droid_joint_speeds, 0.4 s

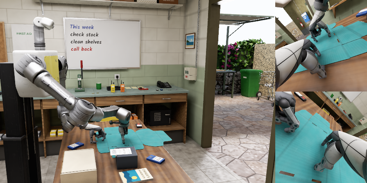R joints 50 23 -72 85 73 -47 -36, 554 65 17, 5 1 -100, -12 99 1, 54, tips 11 2 133, 16 97 135, 7 47 78, -11 44 70. L joints -1 12 -66 103 -45 -88 97, 395 32 7, 24 -4 -97, -87 -46 -19, 24, tips 15 -23 122, 17 -79 123, 7 -47 81, -11 -43 72. Torso joints 866. Base. Camera 689 -1428 619, -2 98 -17, 100 2 0

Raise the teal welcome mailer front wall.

[0.00, 0.00, 0.00, 0.00, 0.00, 0.00, 0.00, 0.50, 0.000, 0.000, 0.000, 0.000, 0.000, 0.000, 0.000, 0.000, 0.000, 0.000, 0.000, 0.000, 0.02, 0.00, 0.03, -0.01, 0.02, 0.01, -0.02, 0.77, 0.000, 0.000, 0.000, 0.000, 0.000, 0.000, 0.000, 0.000, 0.000, 0.000, 0.000, 0.000, 0.000, 0.000, 0.000, 0.000]
